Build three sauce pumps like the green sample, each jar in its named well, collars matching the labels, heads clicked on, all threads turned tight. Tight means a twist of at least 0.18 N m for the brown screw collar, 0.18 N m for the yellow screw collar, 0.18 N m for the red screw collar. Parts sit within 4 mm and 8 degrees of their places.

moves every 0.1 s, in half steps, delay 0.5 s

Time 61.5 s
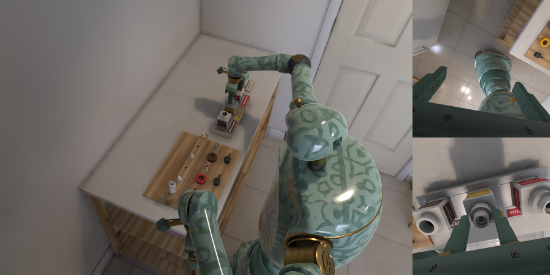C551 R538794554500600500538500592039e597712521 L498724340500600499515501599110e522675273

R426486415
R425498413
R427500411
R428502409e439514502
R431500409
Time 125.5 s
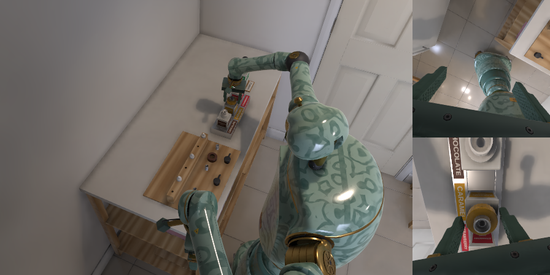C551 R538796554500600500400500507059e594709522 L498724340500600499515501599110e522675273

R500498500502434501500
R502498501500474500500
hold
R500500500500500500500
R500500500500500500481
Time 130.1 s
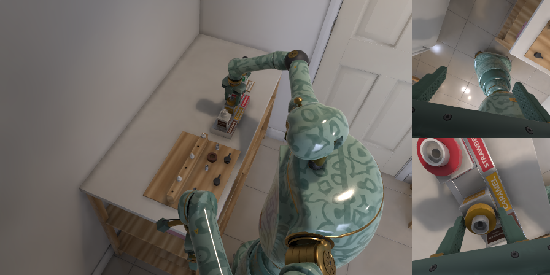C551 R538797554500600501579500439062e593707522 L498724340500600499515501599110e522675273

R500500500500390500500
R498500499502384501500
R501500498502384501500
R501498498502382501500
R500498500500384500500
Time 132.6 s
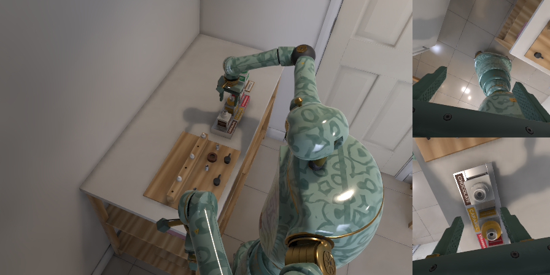C551 R531782535500600501408500539062e597700521 L498724340500600499515501599110e522675273

R465534399500462500500
R467542403498464499500
R468552409500462500500
R475566427499462502500
R484574448499462502500
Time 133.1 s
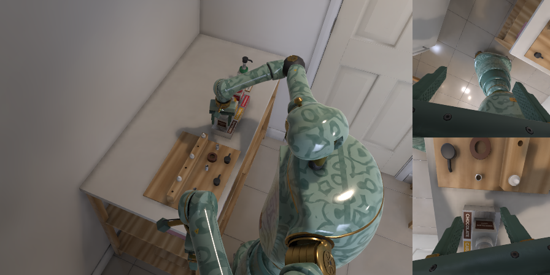C551 R522791509500600501400500506062e591714522 L498724340500600499515501599110e522675273

R493568472500464500500
R499552492500466500500
R500528500500478500500
hold
hold
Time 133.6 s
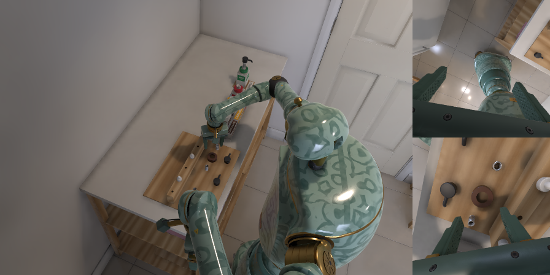C551 R514805487500600500404500472062e579737517 L498724340500600499515501599110e522675273

hold
hold
hold
R502500501
hold
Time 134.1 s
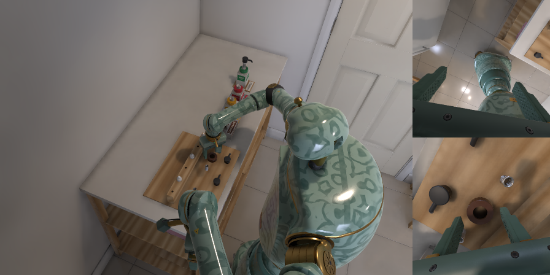C551 R513814484501600500411501454062e577745514 L498724340500600499515501599110e522675273

hold
hold
R502514497
R505528496
R505530496
R501522498
R501514498
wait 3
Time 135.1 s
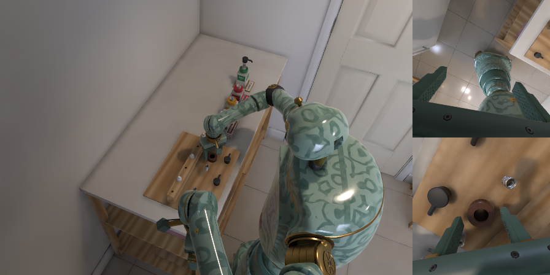C551 R514817484501600500411501454062e578746513 L498724340500600499515501599110e522675273

R500498500500500500473
hold
hold
hold
R500484500
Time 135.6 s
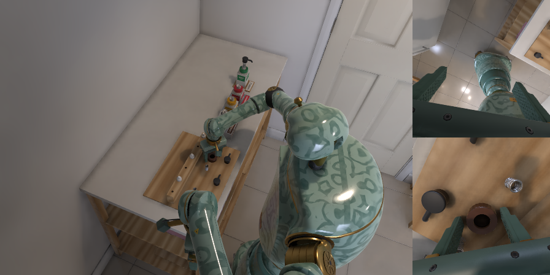C551 R514820484500600500411500454062e578748513 L498724340500600499515501599110e522675273

R500458500
R500430500499494502500
R501408498500482500500
R500394500500472500500
R500388500500468500500
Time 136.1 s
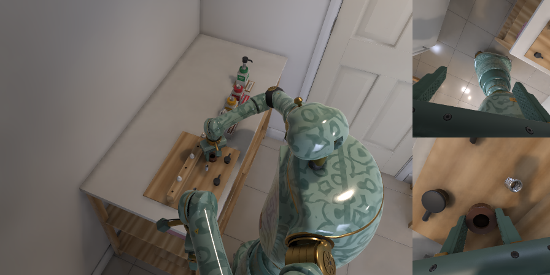C551 R514820484501600500411501454046e578748513 L498724340500600499515501599110e522675273

R500388500498468499500
R503390500498470499500
R509396512500470500500
R523408532500468500500
R540432557498468499500
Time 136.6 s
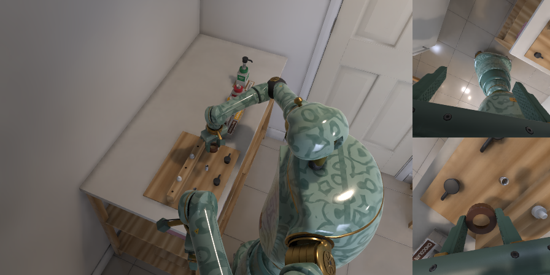C551 R514799484499600500418500442046e578739517 L498724340500600499515501599110e522675273

R551462575498470499500
R552484591500470500500
R544496599502470501500
R532502605502470501500
R520506607502470501500
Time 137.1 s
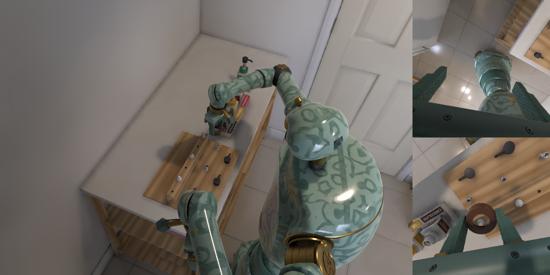C551 R517773488499600500438500422046e580725521 L497724340500600499515501599110e522675273

R512518606502468501500
R505538598502468501500
R500562574503468500500
R497582540503468500500
R499582514501476498500
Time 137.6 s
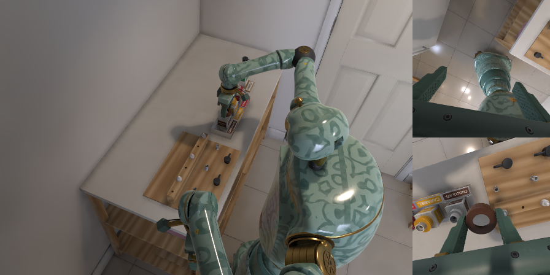C551 R528770513500600500460500408046e598702521 L498724340500600499515501599110e522675273

R500566503500488500500
R501542498
R500518497
hold
hold
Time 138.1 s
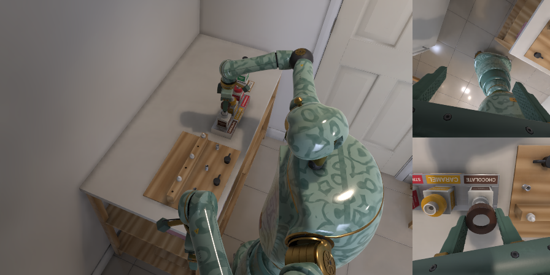C551 R529784532500600500487500401046e597705521 L498724340500600499515501599110e522675273

hold
hold
R500500497
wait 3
R500500500
R499502502
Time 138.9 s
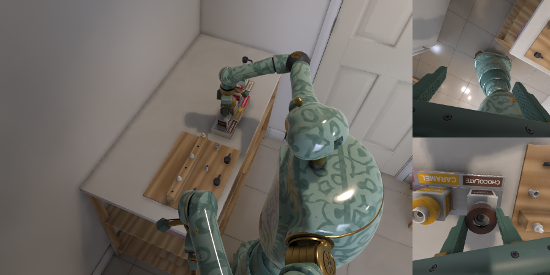C551 R529792532500600500490500401046e595709522 L498724340500600499515501599110e522675273

R500504500
R500504500
R500506500
R502508501
hold
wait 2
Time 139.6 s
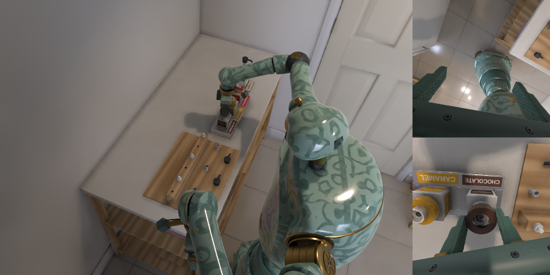C551 R528792532500600500490500401046e594710522 L498724340500600499515501599110e522675273

R501500498500500500504
R501504498
hold
R500504500500506500500
R498502499500544500500
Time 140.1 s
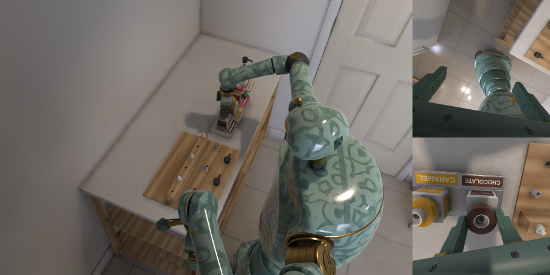C551 R529794532500600500489500401046e594710522 L498724340500600499515501599110e522675273

R500502500500584500500
R501502498500606500500
R501502498499610502500
R501502498499612502500
R500504500497612500500
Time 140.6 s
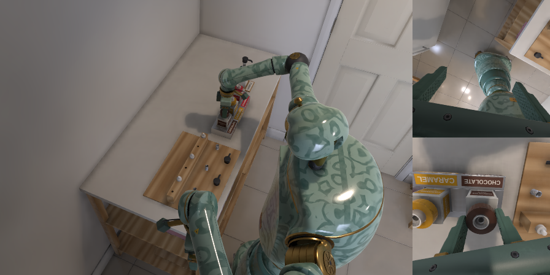C551 R528794532500600500478500402046e594711522 L498724340500600499515501599110e522675273

R500504500498610499500
R500504500498612499500
R501502498500612500500
R501502498500612500500
R500504500497612500500
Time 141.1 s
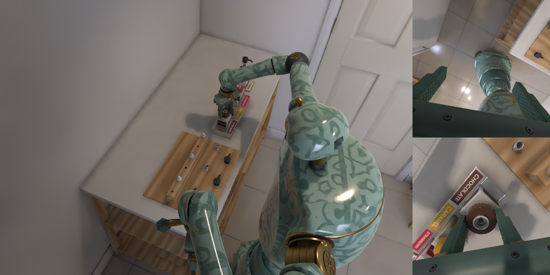C551 R529794532500600501411500454046e594710522 L498724340500600499515501599110e522675273

R500504500497610500500
R501504498498610499500
R503504500498610499500
R503504500498612499500
R503504500498612499500
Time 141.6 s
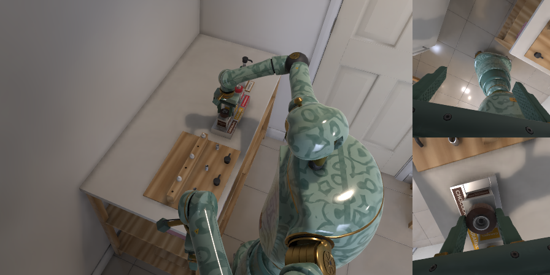C551 R528795532500600501413500549046e594710522 L498724340500600499515501599110e522675273

R501504498498610499500
R501504498498610499500
R501504498498612499500
R503504500498612499500
R503504500497610500500
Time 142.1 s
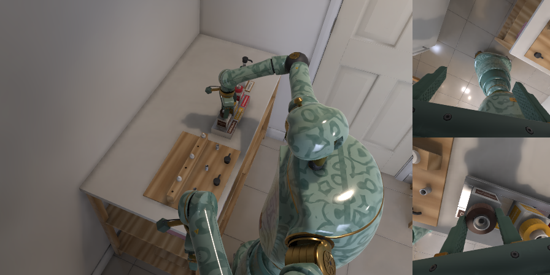C551 R528795532500600500494500600046e594710522 L498724340500600499515501599110e522675273

R501504498497612500500
R501504498498612499500
R501504498498612499500
R501504498497610500500
R501504498497610500500
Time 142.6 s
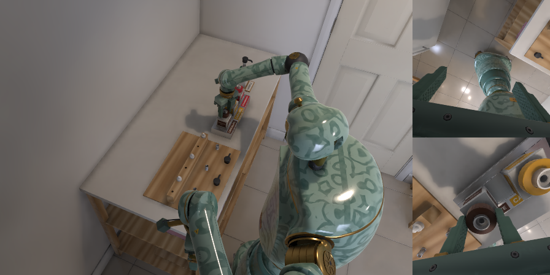C551 R528795532500600501580500560046e593710522 L498724340500600499515501599110e522675273

R501504498498612499500
R501504498500604500500
R501504498500568500500
hold
hold
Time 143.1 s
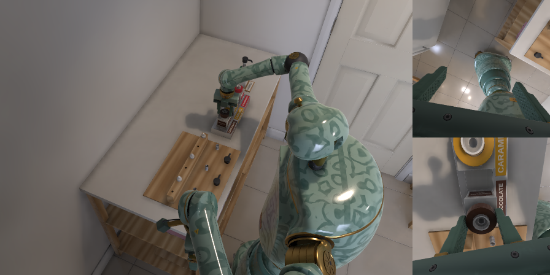C551 R528795532500600500594500466046e593710522 L498724340500600499515501599110e522675273

hold
R503502500500500500513
R503500500500494500500
R500498500500456500500
R498496499500414500500
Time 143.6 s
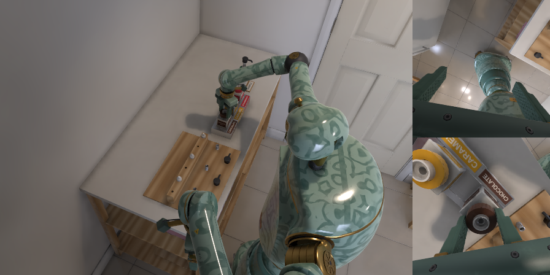C551 R528795532500600501559500419046e593710522 L498724340500600499515501599110e522675273

R500498500500390500500
R500498500500386500500
R500500500500386500500
R500500500500388500500
R500500500500388500500
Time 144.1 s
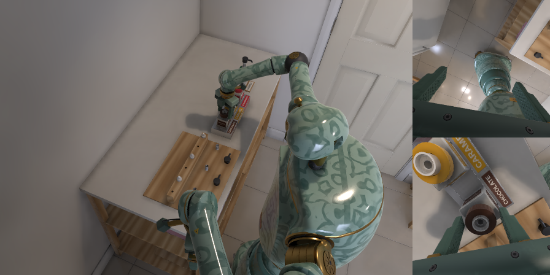C551 R529795531500600500574500433059e593710522 L498724340500600499515501599110e522675273

R500498500502386501500
R501498498502386501500
R503500500500386500500
R502500501500386500500
R500500500500386500500
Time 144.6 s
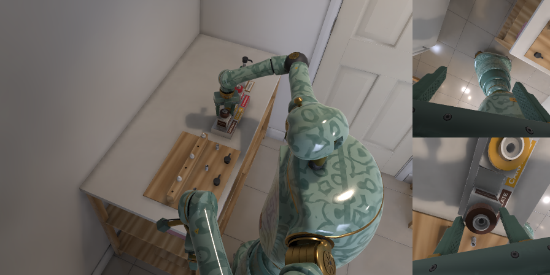C551 R528795532500600500596500527059e593710522 L498724340500600499515501599110e522675273

R500498500500386500500
R501500498500388500500
R501500498502388501500
R501500498502386501500
R502498501502386501500
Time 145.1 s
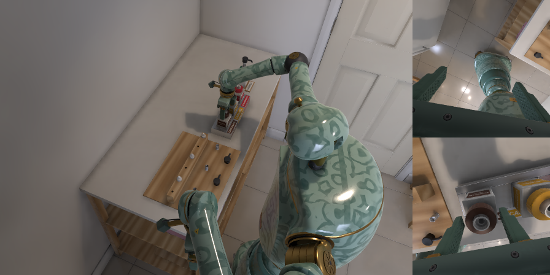C551 R528795532500600500527500596059e593710522 L498724340500600499515501599110e522675273

R502498501500386500500
R500500500500386500500
R500500500502386501500
R500500500502386501500
R500498500500386500500
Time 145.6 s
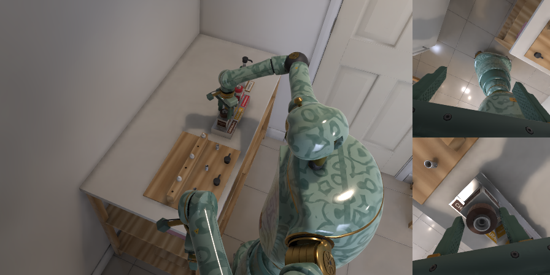C551 R528795531500600500432500574059e593710522 L498724340500600499515501599110e522675273

R500498500500386500500
R500498500502388501500
R501500498500386503500
R501500498500386500500
R500498500500386500500
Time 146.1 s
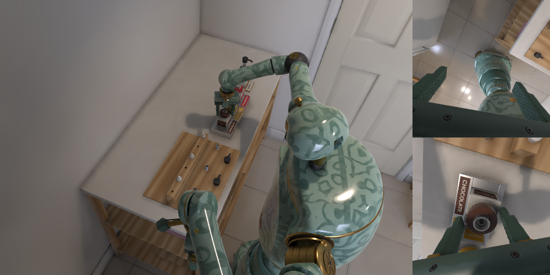C551 R528795532500600500402500481059e593710522 L498724340500600499515501599110e522675273

R500498500500396500500
R500500500502432501500
hold
R502500501500496500500
hold
